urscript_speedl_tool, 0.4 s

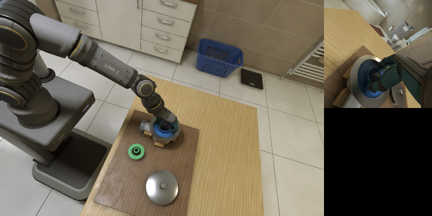R 97 597 322, -1 100 -1, 93 0 -38, 45, tips 13 10 105, 18 68 105, 3 68 105. Base. Camera 698, 12 82 56, 99 -14 0

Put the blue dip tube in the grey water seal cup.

speedl(in_tool([0.002, 0.000, 0.013, 0.00, 0.00, 0.00]), a=5)
rq_move(159)
set_thumb([0.000, 0.000, 0.000])
set_index([0.000, 0.000, 0.000])
set_middle([0.000, 0.000, 0.000])
set_base([0.000, 0.000, 0.000])
